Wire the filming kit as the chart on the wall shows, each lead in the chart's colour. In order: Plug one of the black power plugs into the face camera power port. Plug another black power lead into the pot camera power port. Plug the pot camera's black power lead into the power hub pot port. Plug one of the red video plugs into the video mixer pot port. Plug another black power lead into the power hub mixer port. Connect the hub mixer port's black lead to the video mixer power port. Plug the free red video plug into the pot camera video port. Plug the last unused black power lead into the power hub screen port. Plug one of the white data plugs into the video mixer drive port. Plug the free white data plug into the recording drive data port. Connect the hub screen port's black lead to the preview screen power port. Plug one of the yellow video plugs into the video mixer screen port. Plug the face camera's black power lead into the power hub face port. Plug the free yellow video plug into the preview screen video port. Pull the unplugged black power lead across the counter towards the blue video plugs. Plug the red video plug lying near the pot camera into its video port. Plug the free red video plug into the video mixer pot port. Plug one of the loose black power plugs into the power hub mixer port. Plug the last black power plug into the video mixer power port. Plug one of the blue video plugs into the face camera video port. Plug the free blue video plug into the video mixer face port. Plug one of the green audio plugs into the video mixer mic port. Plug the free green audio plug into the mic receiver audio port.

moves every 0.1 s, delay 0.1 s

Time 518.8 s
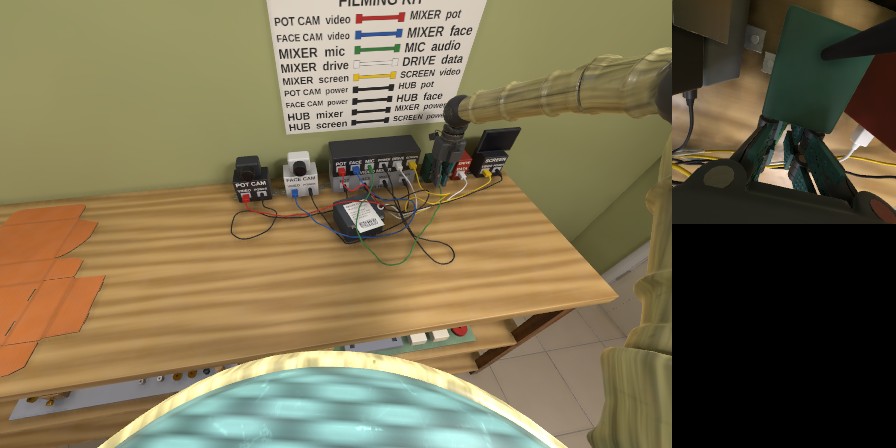C548 R586648435500600493599501517028e619533339 E503548

R499500500
R499497499
R500487497500501499500
R501474494
R500460494
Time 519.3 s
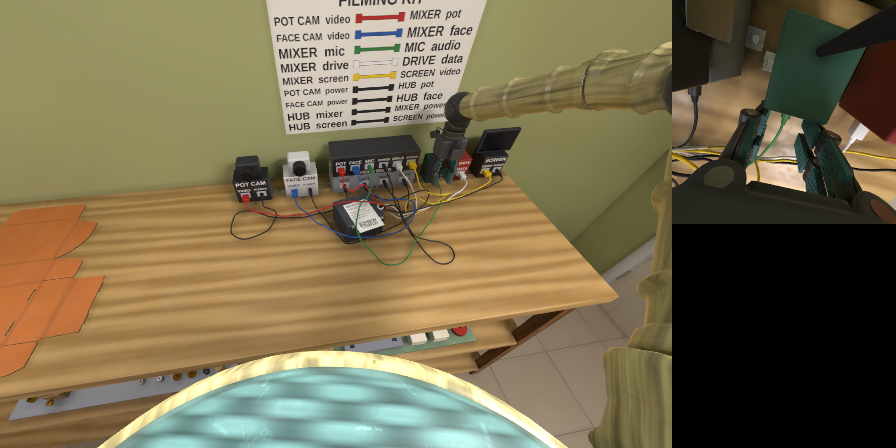C548 R586643434501600493599500516042e619529337 E503548

R500451495e507477484
R501449490500500500500
R503453483
R504457472501500500500
R505464462501500500500e524473463
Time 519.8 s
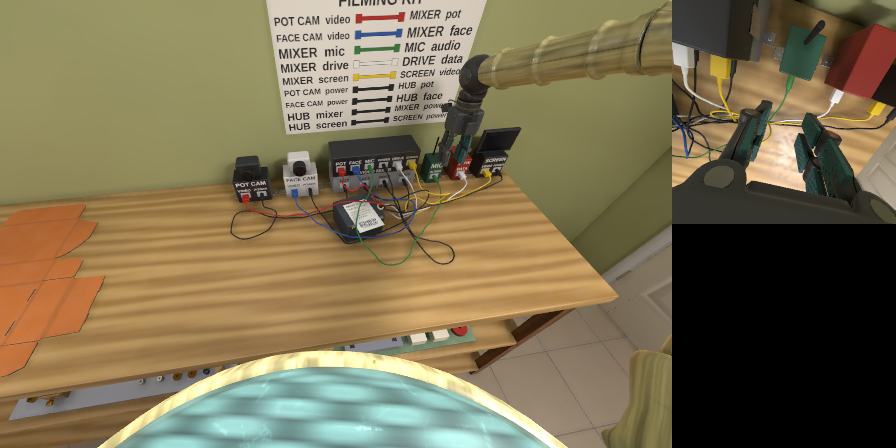C548 R588618426501600495599500516042e625513324 E503548

R506471455501500500500e528477459
R507475453501500501500e527479456
R507477452501500501500e526481455
R506478454501500500500e525485457
R505480459501500500500
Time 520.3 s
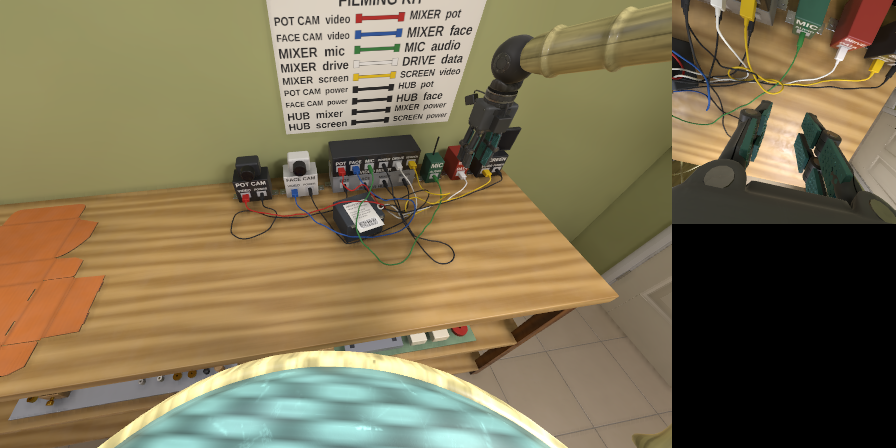C548 R592603402501600499599499516042e640502301 E503548

R504484465
R503489475500500500500
R502493483
R501496491
hold
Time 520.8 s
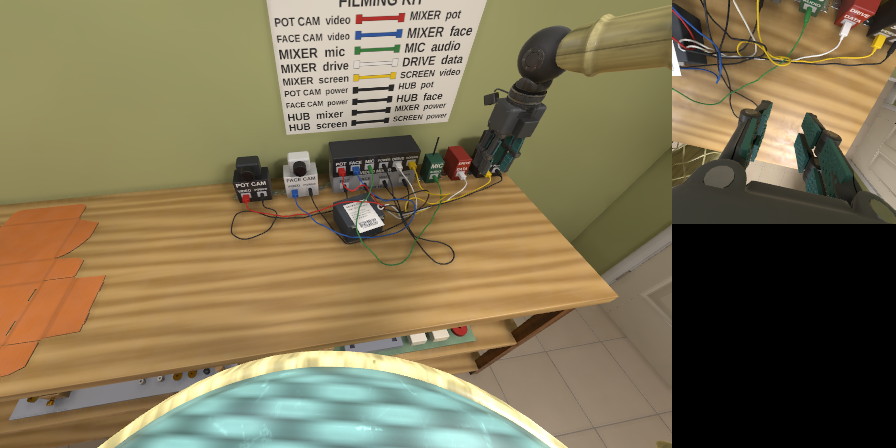C548 R594598389501600501599499516042e646499288 E503548

hold
hold
hold
hold
hold
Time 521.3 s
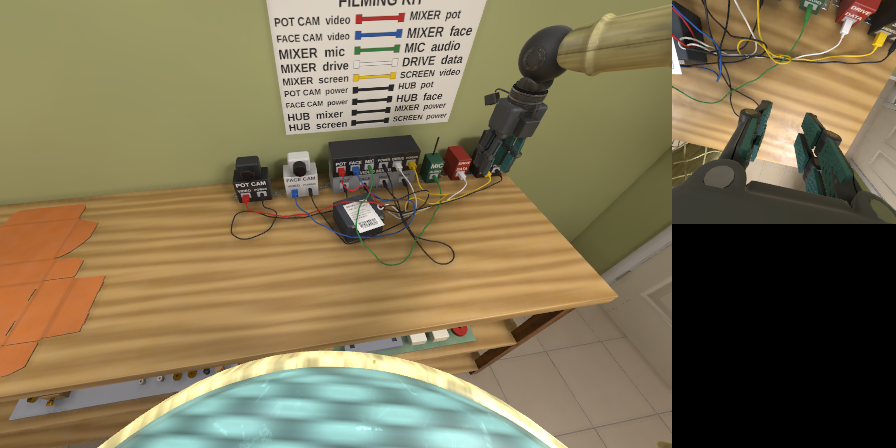C548 R594598389501600500599499516042e645499288 E503548

hold
hold
hold
hold
hold
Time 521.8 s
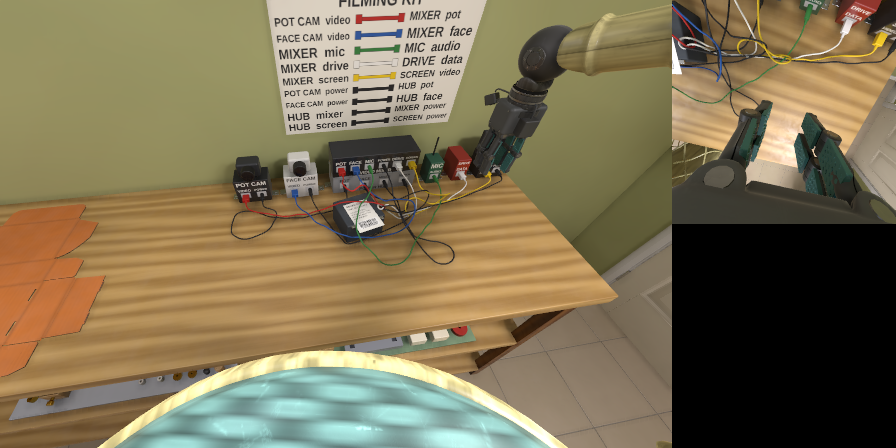C548 R594598389501600500599499516042e645499288 E503548

done
